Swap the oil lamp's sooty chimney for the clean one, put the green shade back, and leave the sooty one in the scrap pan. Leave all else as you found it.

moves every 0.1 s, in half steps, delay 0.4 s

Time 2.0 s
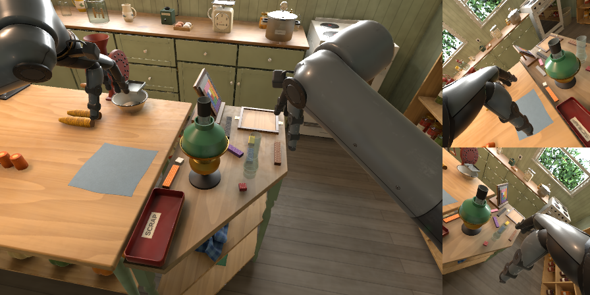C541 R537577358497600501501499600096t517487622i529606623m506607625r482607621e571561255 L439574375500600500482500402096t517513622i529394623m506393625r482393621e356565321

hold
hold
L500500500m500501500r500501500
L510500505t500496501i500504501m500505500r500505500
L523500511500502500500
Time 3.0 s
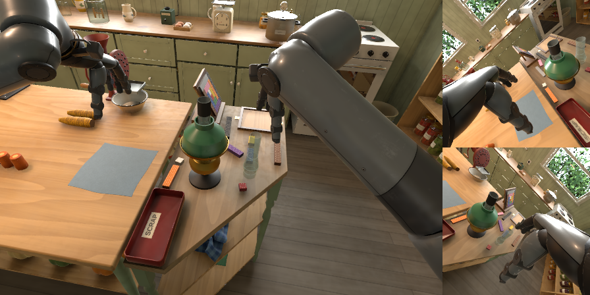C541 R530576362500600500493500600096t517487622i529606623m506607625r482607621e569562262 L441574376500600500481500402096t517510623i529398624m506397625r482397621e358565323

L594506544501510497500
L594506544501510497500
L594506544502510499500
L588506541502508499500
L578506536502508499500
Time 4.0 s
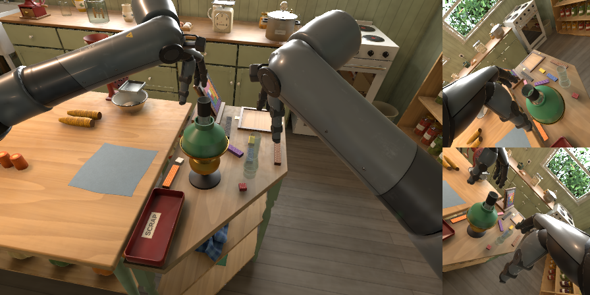C541 R530576362500600500493500600096t517487622i529606623m506607625r482607621e569562262 L487577398499600499465499406091t517507624i529400624m506399625r483399621e403559331

hold
hold
L499510504t500497500i500504500m500503500r500503500
L498524507t500495500i499506500m500505500r500505500
L500550506t500495500i499506500m500505500r500505500e493516505
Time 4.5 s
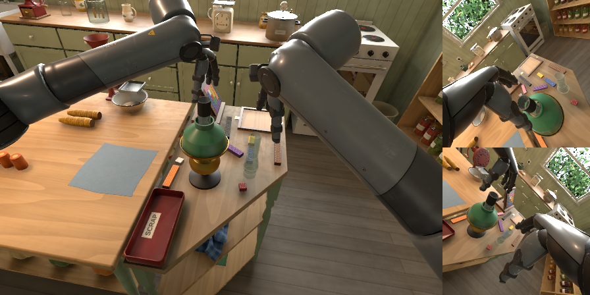C541 R530576362500600500493500600096t517487622i529606623m506607625r482607621e569562262 L492578400500600500463500407091t517507624i529400624m506399625r483399621e410557330

L499570504t499496500i499506500m500505500r500505500e486528503
L499580503t499496500i499506500m500505500r500505500
L500580500500502500500t500496500i499506500m500505500r500505500
L500564500t500496500i499506500m500505500r500505500
L500542500t500496500i499506500m500505500r500505500
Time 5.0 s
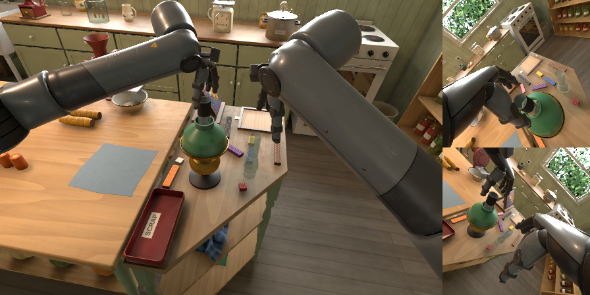C541 R530576362500600500493500600096t517487622i529606623m506607625r482607621e569562262 L492585402500600500463500407080t517502624i528406625m506404625r483404621e409559330

L500522500t500496500i499505500m500505500r500505500
L500512500t500496500i500505500m500505500r500505500
Lt500496500i500505500m500505500r500505500
Lt500501500i500505500m500505500r500505500
Li500505500m500505500r500505500
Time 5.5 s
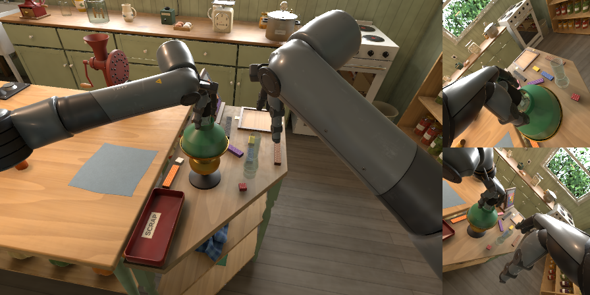C541 R530576362500600500493500600096t517487622i529606623m506607625r482607621e569562262 L492602402500600500462500408065t517496624i527416625m506412625r484412621e407568330

Li500500501m500505500r500505500
Li500499500m500505500r500505500
L499500498m500505500r500505500
Lm500505500r500505500
Lt500496500i500503500m500501500r500504500
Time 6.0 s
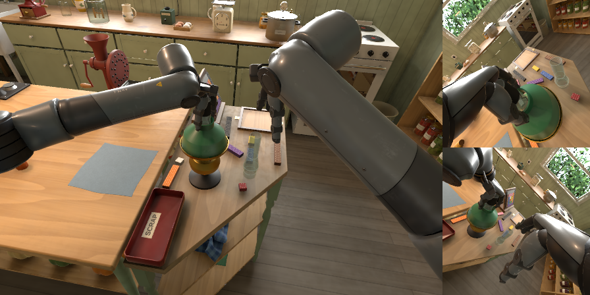C541 R530576362500600500493500600096t517487622i529606623m506607625r482607621e569562262 L493603402500600500462500408057t517495624i526423625m506420625r484420621e407569330

Lt501485500i499508499m500502499r500503500
Lt501476498i499512498m500504498
Lt501476498i499512498m500507498
Rt500502501i500498501m500497500r500497500 L500498500t501476497i499515497m500510498r500501500
Rt500508502i499492501m500492500r501492500 L500488500t502476497i499516497m500511498r500503500
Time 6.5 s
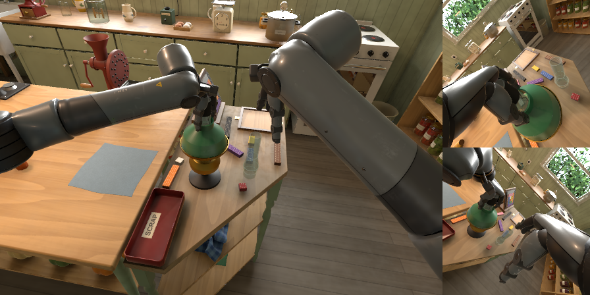C541 R530576362500600500493500600096t517487622i529606623m506607625r482607621e569562262 L492603402500600500462500408055t517495624i526423625m506424625r485427621e407569330

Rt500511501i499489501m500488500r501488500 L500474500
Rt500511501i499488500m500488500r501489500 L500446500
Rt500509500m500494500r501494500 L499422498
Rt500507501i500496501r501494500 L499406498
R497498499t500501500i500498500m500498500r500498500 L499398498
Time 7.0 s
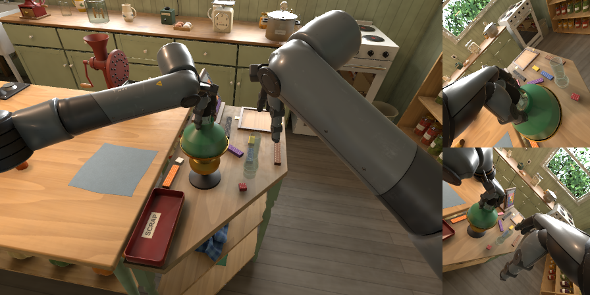C541 R530576362500600500493500600091t517493623i528600625m506601625r483601621e569562262 L492602402500600500462500407051t516492624i526424625m506424625r485430621e407569330

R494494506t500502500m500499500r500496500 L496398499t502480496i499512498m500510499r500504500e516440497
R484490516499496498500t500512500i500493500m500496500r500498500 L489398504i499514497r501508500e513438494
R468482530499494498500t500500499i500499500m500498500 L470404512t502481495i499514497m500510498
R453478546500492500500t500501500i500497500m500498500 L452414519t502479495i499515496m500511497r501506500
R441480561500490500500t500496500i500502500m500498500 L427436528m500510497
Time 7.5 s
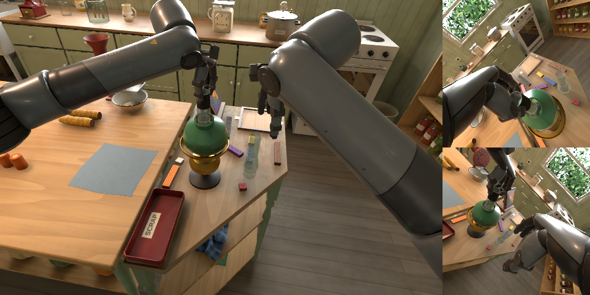C541 R529576362500600500493500600071t517503624i527589625m506592625r484590621e569562262 L492579402500600500462500407031t517479623i525433623m506431623r485431621e410559330

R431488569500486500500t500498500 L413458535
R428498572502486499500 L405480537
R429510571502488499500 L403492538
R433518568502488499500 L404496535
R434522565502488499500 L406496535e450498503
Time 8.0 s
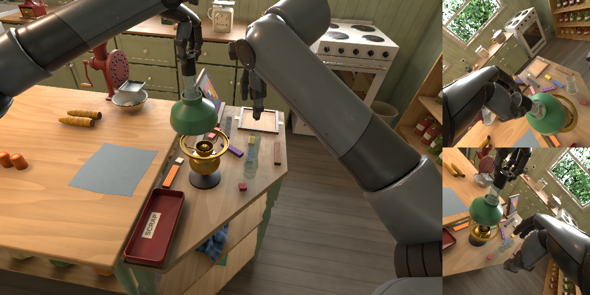C541 R519572374500600499486501599065t517506624i527587625m506589625r484588621e562563276 L480558407500600500462500407029t517480623i525435624m506433625r486441621e409547329

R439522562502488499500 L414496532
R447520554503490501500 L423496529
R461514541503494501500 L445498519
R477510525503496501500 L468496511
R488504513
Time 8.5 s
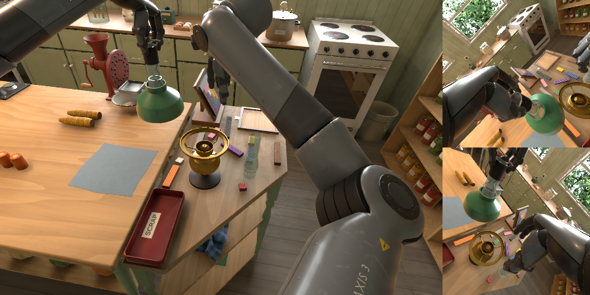C541 R500576393501600499474501597066t517505624i527588625m506588625r484588621e547563295 L454557417500600500463500407029t517480623i525435624m506433625r486441621e395547331

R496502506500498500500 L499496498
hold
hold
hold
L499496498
